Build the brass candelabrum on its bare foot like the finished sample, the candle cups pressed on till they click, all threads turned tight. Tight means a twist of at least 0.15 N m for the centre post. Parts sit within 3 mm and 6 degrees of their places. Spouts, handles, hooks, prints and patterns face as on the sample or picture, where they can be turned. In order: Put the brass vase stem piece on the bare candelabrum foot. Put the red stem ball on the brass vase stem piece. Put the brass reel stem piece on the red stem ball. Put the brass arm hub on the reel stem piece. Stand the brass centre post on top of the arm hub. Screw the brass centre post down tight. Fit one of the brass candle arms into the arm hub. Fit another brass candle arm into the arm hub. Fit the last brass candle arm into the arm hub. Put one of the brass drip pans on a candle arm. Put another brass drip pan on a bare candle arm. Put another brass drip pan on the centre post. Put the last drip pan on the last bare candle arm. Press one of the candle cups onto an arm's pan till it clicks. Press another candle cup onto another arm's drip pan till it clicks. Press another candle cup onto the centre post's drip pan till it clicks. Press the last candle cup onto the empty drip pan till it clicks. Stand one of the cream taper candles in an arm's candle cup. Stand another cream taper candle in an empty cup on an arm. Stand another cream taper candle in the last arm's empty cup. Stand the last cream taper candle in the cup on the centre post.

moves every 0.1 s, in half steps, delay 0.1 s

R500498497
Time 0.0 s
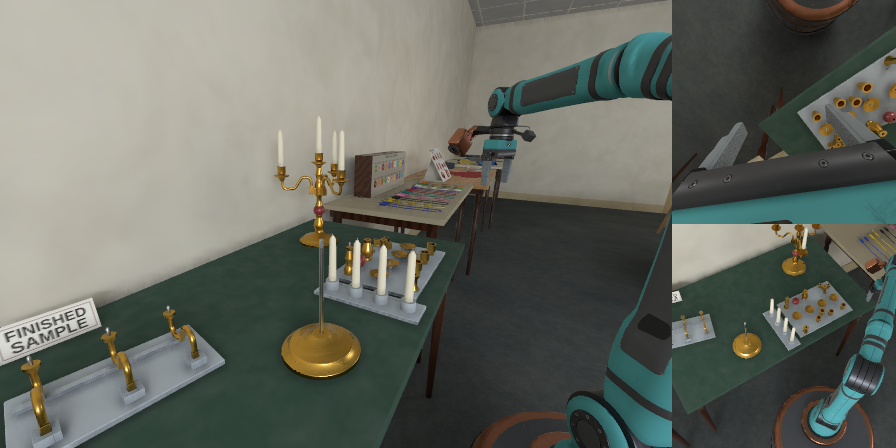C516 R621534486500600500420500440110

E490490
E468466
E440437
E422418
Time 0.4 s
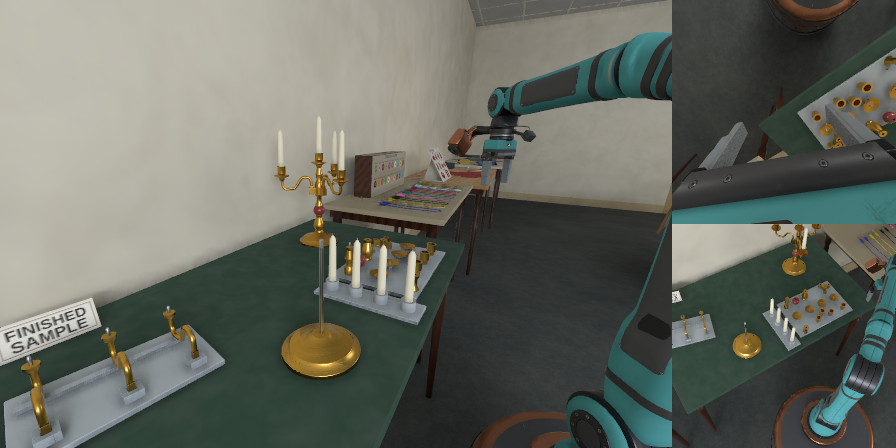C516 R621534486500600500420500440110

E424421
E447445
hold
hold
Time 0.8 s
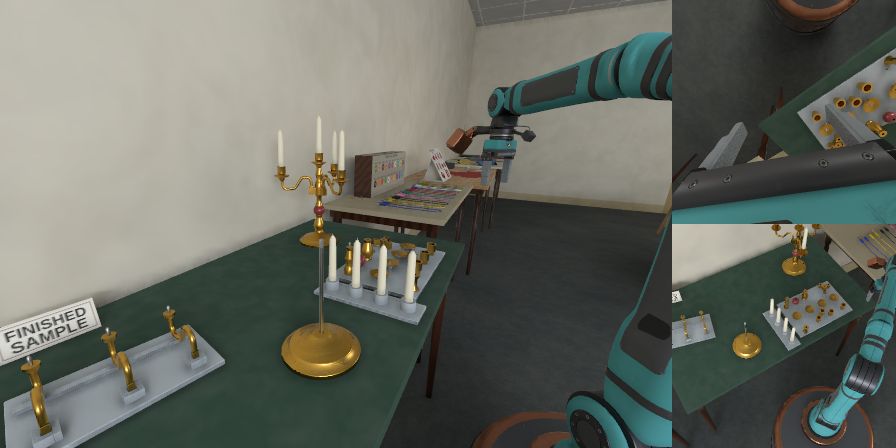C516 R621534486500600500420500440110

hold
hold
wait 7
R501494496
hold
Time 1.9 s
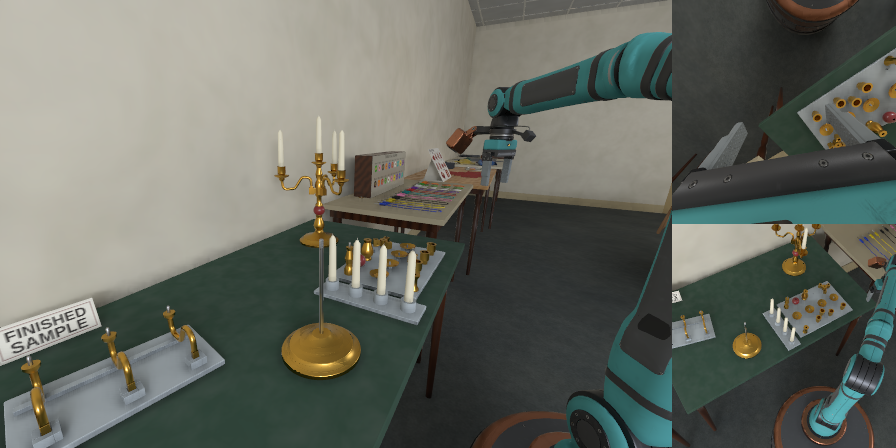C516 R621534486500600500420500440110

hold
hold
R500498497
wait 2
R470500490
R439502482
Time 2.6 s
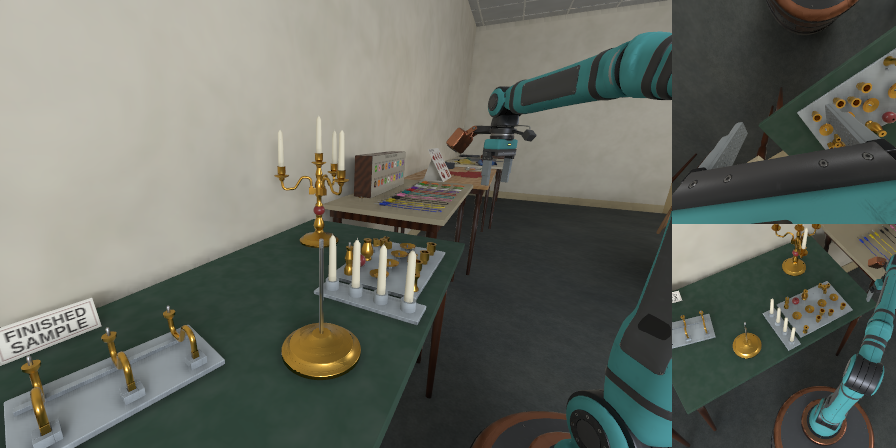C516 R621534486500600500420500440110

R400504473500502500500
R381504469
R369506465500504500500
R363506464
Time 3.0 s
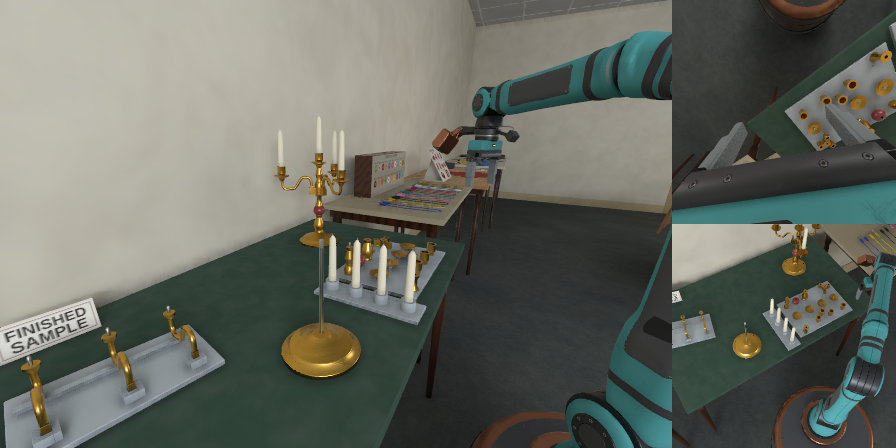C516 R606535482500600500419500441110

R361506464
R361506465502502501500
R362506466
R367506467500504503500
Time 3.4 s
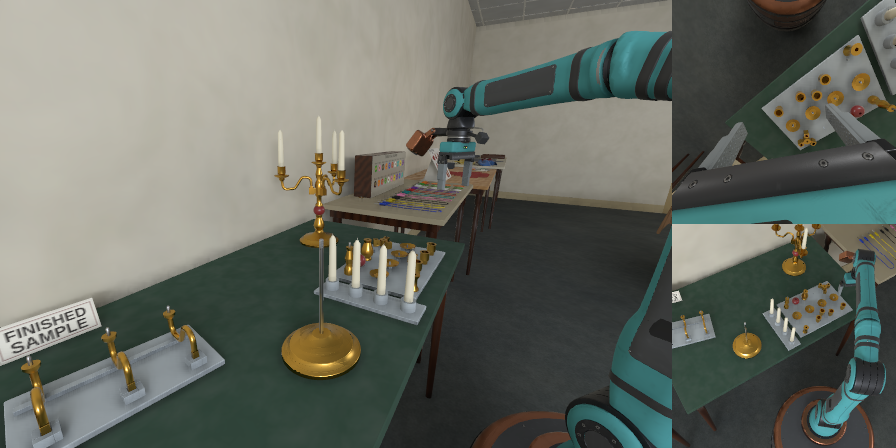C516 R583536477501600500418501442110

R384504470
R410504476
R444502483
hold
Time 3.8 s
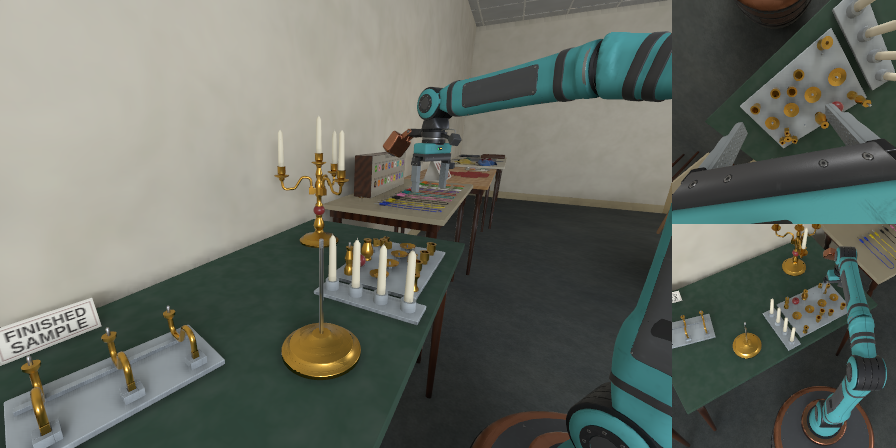C516 R565537472500600500418500443110

R491498496
hold
R500498500500500500500
hold
hold
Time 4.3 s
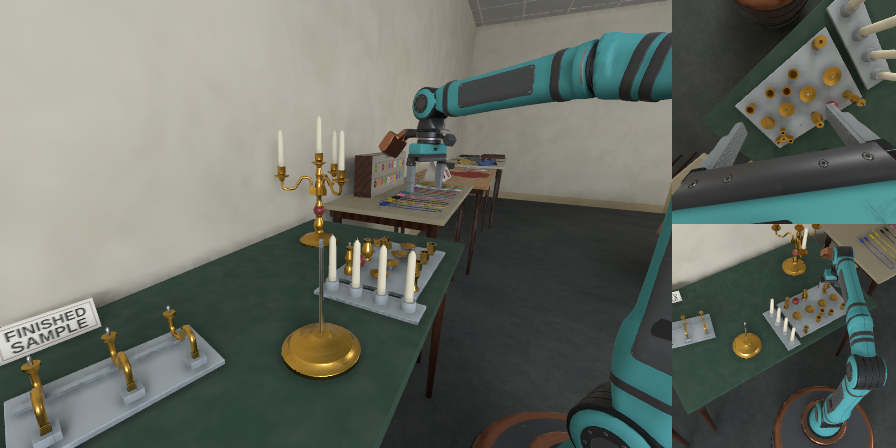C516 R563537471500600500418500443110

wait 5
R503498499
hold
hold
hold
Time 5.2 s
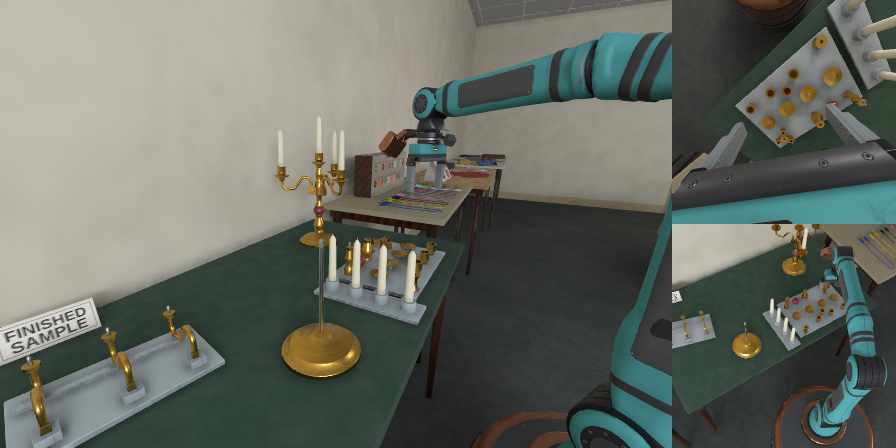C516 R563537472500600500418500443110

hold
E497507
E490529
E478561
E466597
E455626
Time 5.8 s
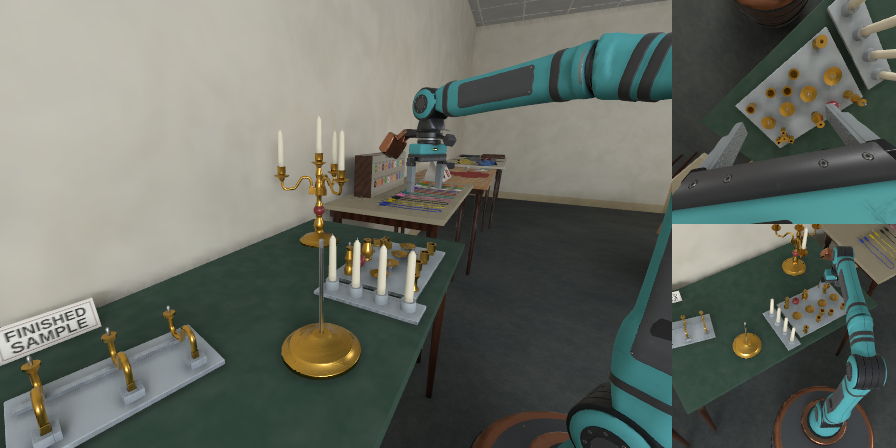C516 R563537472500600500418500443110

E449643
E448646
E452634
E461608
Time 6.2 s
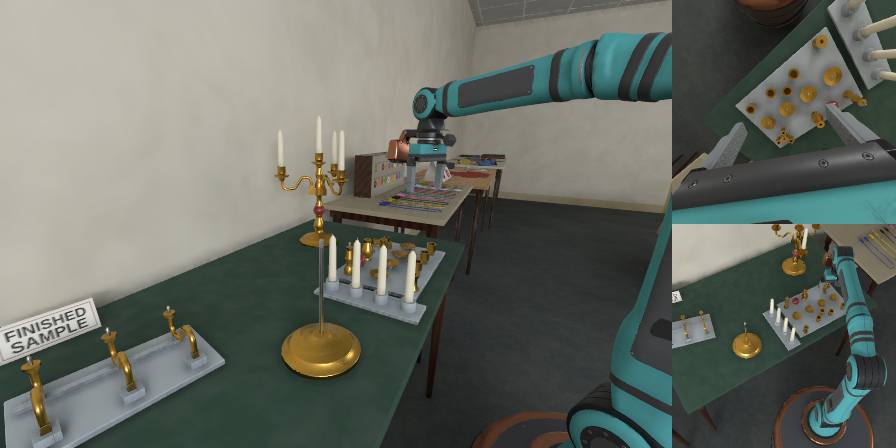C516 R563537472500600500418500443110

E474572
hold
hold
hold
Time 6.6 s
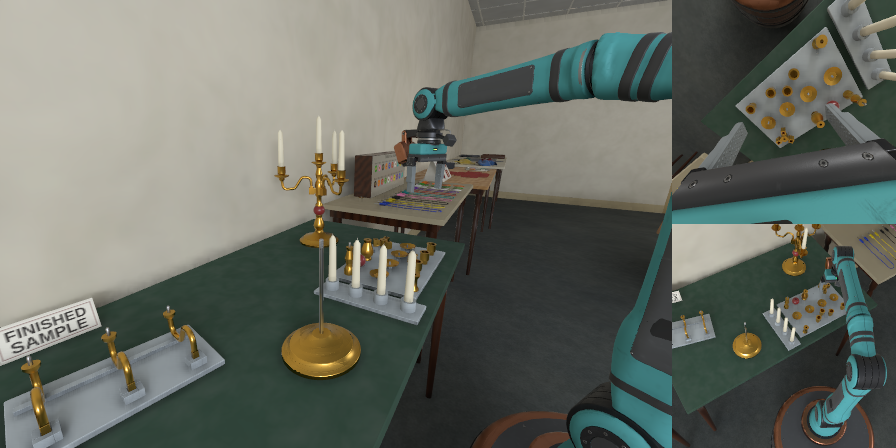C516 R563537472500600500418500443110

hold
hold
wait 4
R484516509493512495500
R464534521484524491500
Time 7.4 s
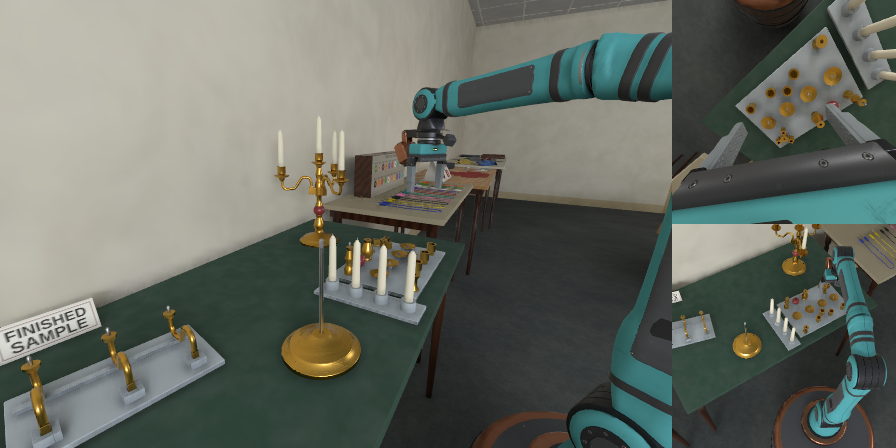C516 R563537472500600500418500443110

R441558538473540487500
R427572547466548484460
R419580549461554484460
R416582550460556486460
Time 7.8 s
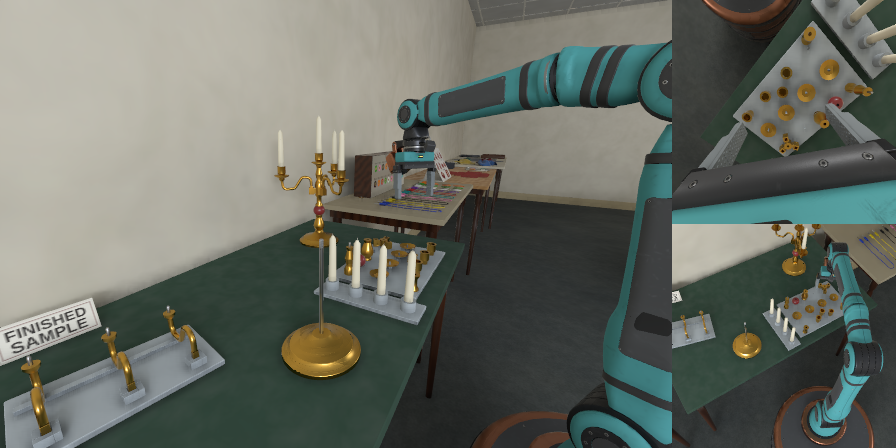C516 R555545477505599488409499459102

R413582552458556491462
R414582551458556495500
R413582553458556498500
R414580551458556500500
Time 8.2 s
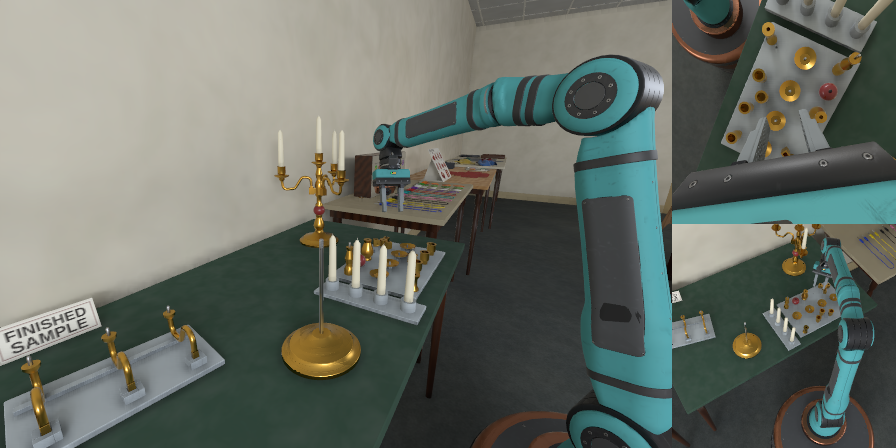C516 R541559485504593464401500490042

R427568544464548503500
R442554535472538504500
R466532520482524504500
hold
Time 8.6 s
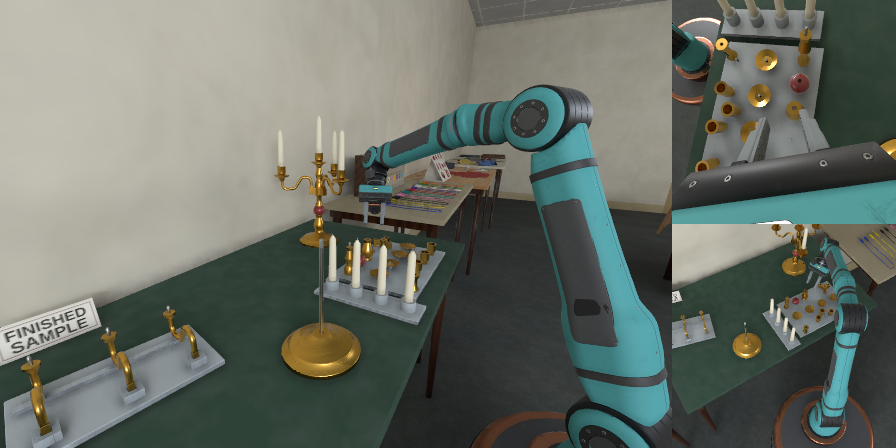C516 R529571493491583445402500518042

R494502501
hold
hold
hold
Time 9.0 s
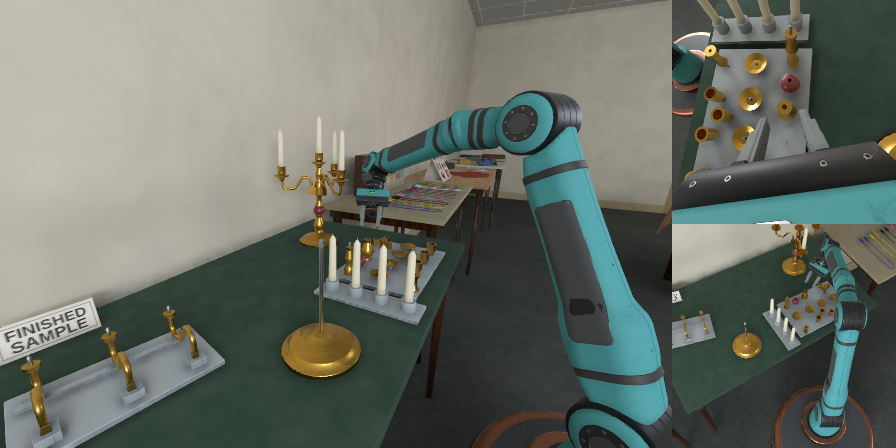C516 R526573495487581443403500523042

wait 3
R496514484
R494532473
R491546461
R491550461
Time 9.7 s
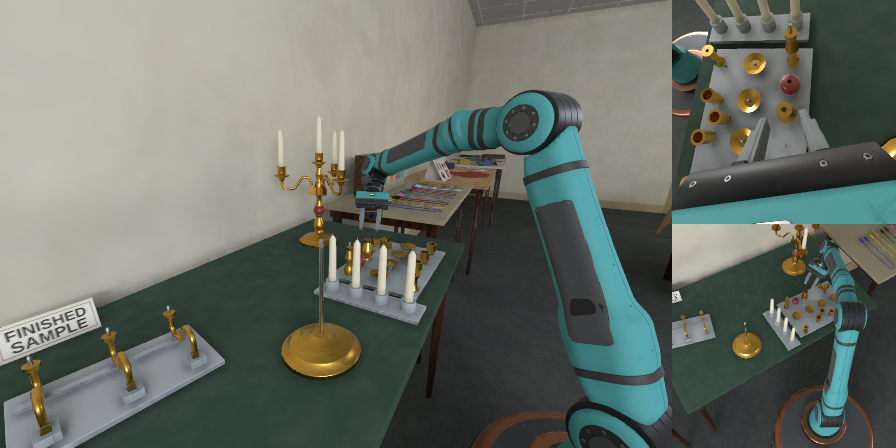C516 R526576492487581443403500523042

R494542466
R496534474
R498520482
hold
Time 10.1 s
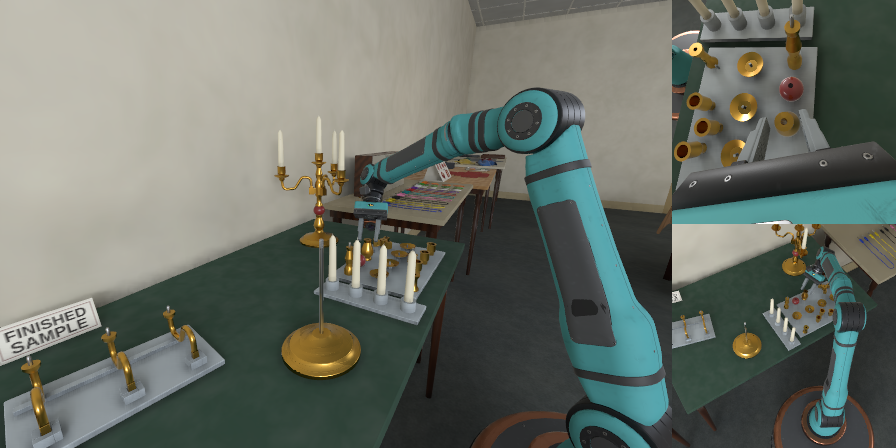C516 R525583487487581443403500523042

hold
hold
R501498498500500500460
R501498498500500500460
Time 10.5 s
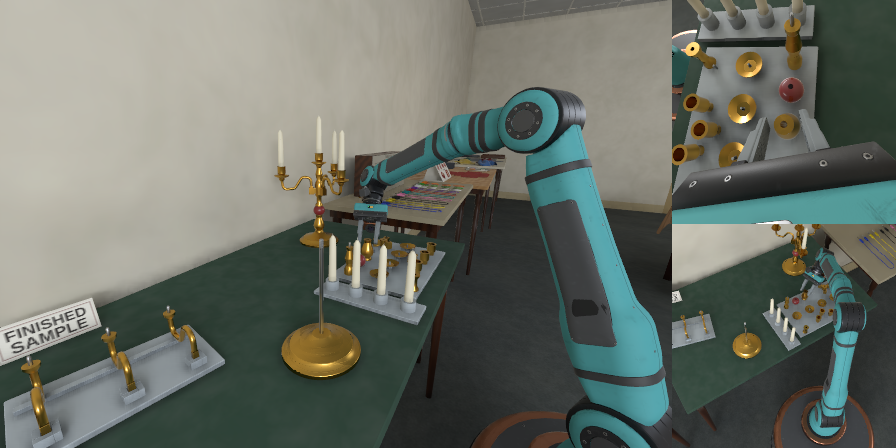C516 R524584487487581443403500523040

R501498498500500500470
hold
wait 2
R500472498
R501448496
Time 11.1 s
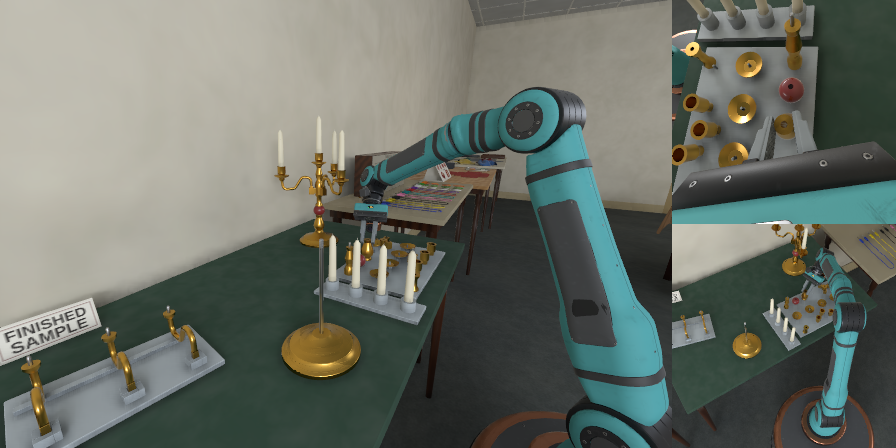C516 R524584487486581443403500523024

R500424482
R501414463
R500414432
R501414407
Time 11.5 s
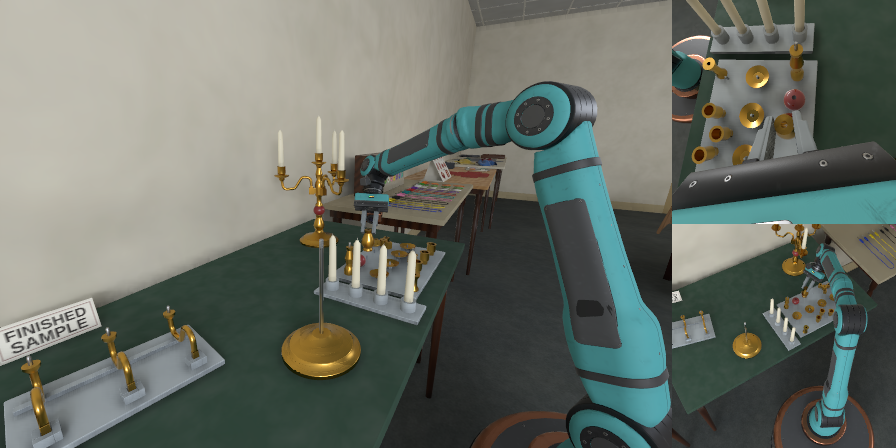C516 R524573483487581443403500523024

R500416389
R502416385
R501416383
R501416383
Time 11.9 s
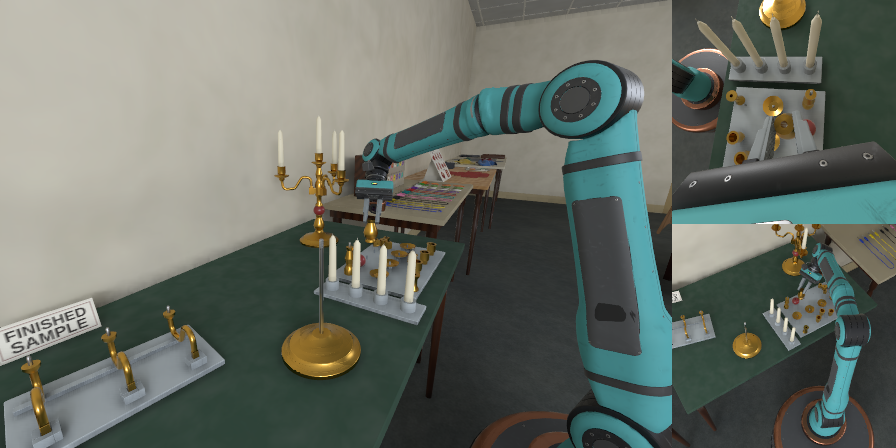C516 R524560466487581443403500523024

R501416381
R499418381
R494420380
R488422380
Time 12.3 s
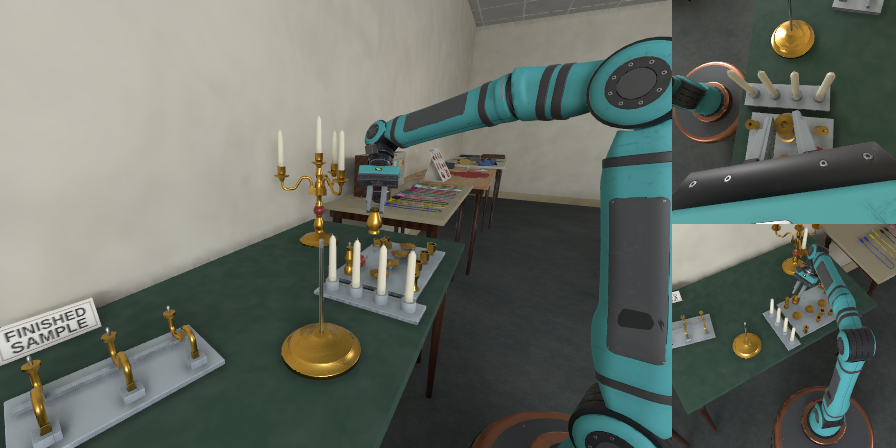C516 R524547447487581443403500523024

R480426379
R471430377
R463436379
R455440379
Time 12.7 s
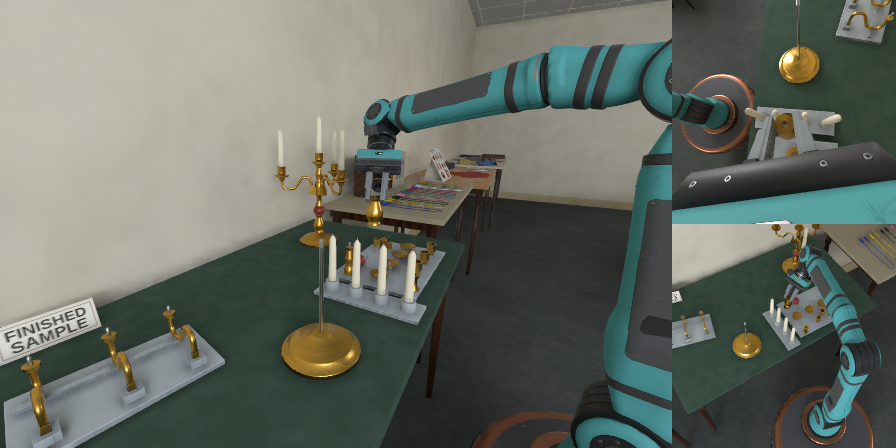C516 R521536427487581443403500523024

R447446379
R441450380
R435454382
R429458383
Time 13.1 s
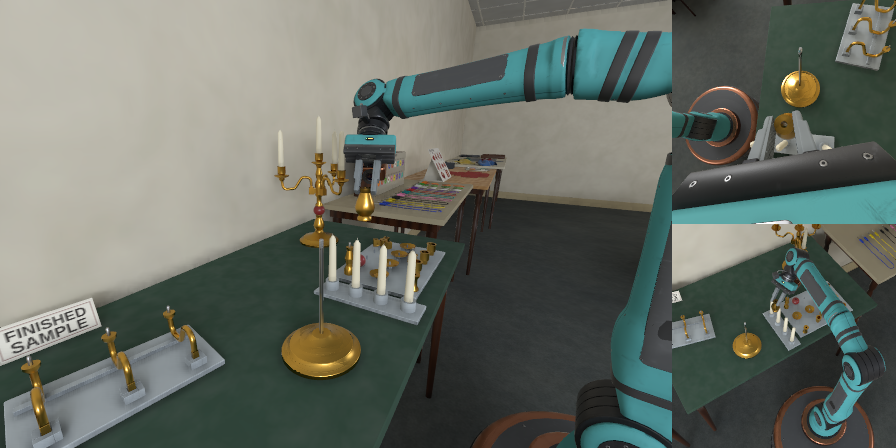C516 R512528408487581443403500523024

R426460384499502502500
R424462384
R424468386
R428480390
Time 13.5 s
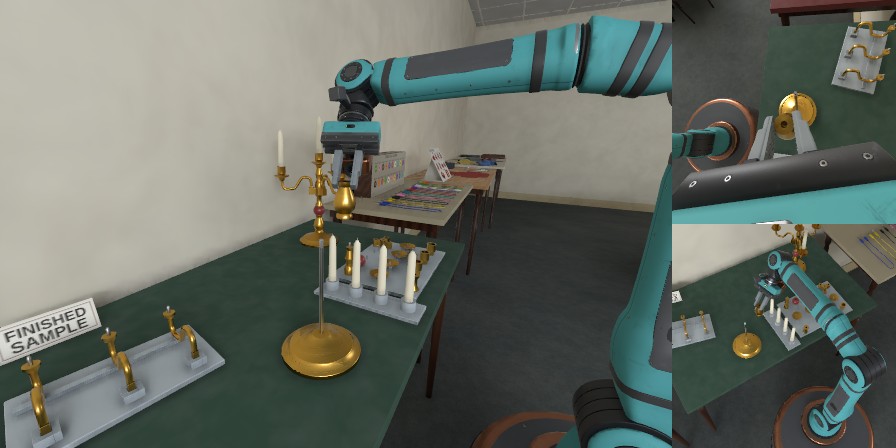C516 R500522389486581443403500523024

R445506417
R467530448
R487532479
hold
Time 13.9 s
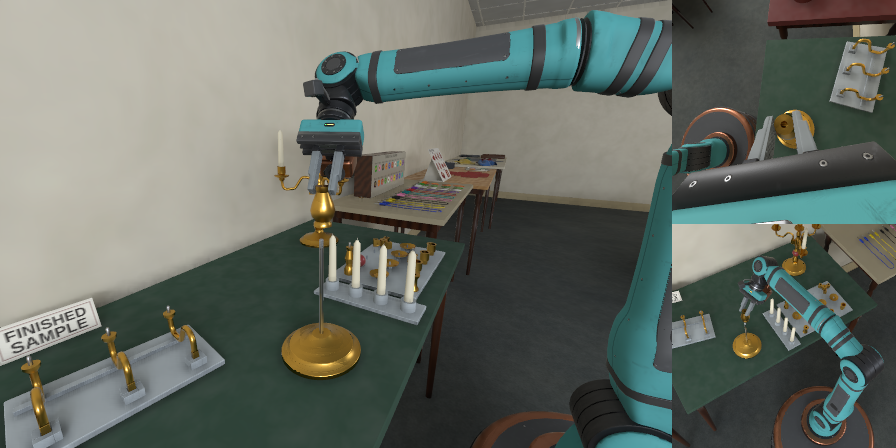C516 R492523376486581443403500523024

hold
R502498500
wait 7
R504496501
hold
hold
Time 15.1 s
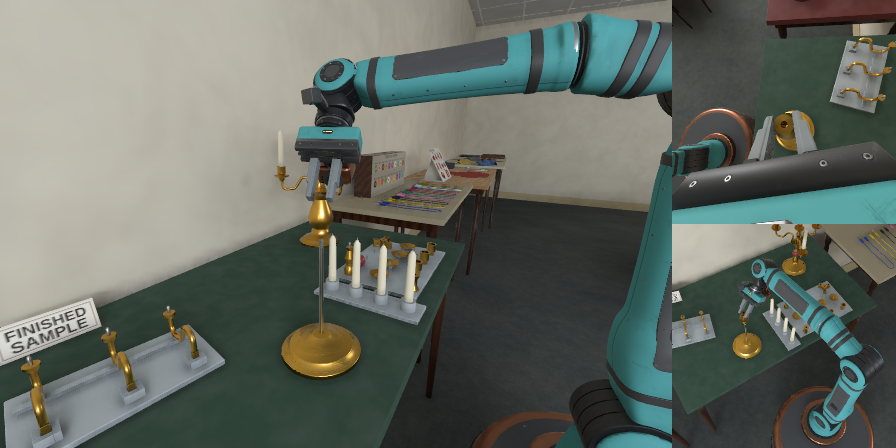C516 R491525375486581443403500524024

R504498501
R504502501
R504508501
R504510499
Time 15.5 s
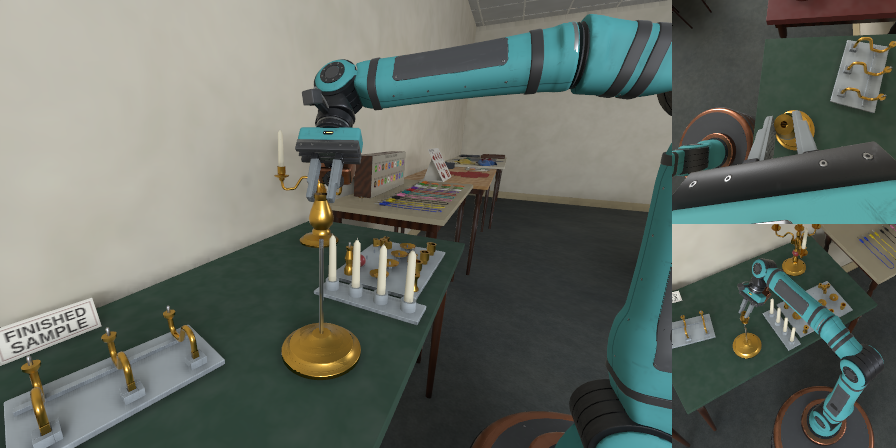C516 R491526376486581443403500524024

R504510499500500502500
R504510499
R504510501
R504512501
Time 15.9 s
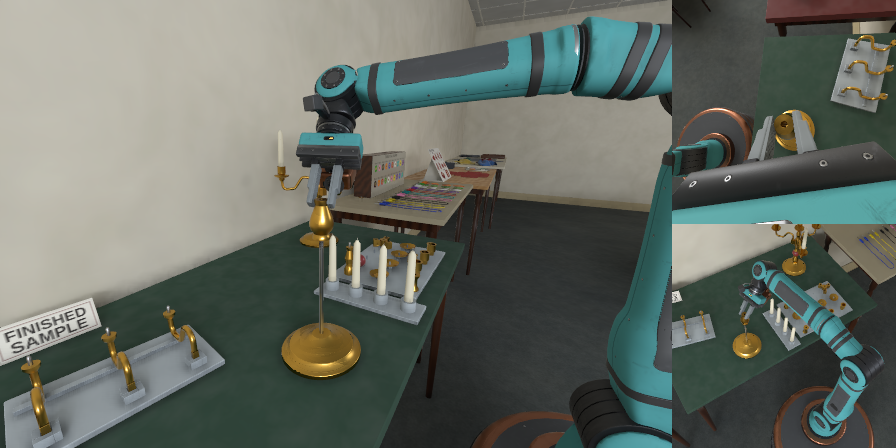C516 R491528375485581443403499524024

R504512501
R504512499
R504510499
R502510500
